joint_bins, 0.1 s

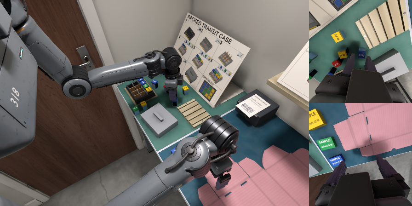R joints -2 -1 -10 103 -5 -102 15, 415 -169 134, 0 0 -100, 0 -100 0, 94. L joints 8 0 -2 83 -3 -90 -30, 476 230 68, -1 1 -100, -56 -83 0, 34. Torso joints 596. Base. Camera 239 -351 739, 15 64 -75, 92 -37 -13

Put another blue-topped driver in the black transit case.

128 128 128 128 128 128 128 255 129 128 128 126 128 129 128 92 128 128 128 128
